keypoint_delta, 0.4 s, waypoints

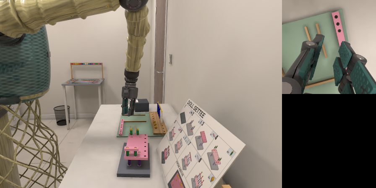R -75 365 1012, -10 99 -8, -87 -5 49, 29. Base. Camera 493, 0 25 97, 100 0 0

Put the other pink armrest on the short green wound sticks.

R483515656512499504500497464 B500500500
